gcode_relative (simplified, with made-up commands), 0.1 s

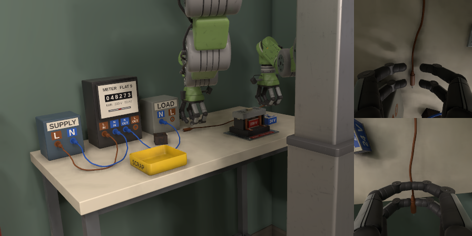R 532 -481 886, -1 -1 -100, 99 -10 0, 0, tips 19 -6 129, 18 3 129, -18 11 129, -18 -11 128. L 571 -101 874, 0 1 -100, -100 9 0, 23, tips 18 19 130, 18 -20 131, -18 -20 131, -18 20 131. Base. Camera -510 695 1218, 81 -54 -23, -57 -82 -6

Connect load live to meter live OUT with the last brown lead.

T2 G91 G1 X-0.6 Y0.7 Z-6.8
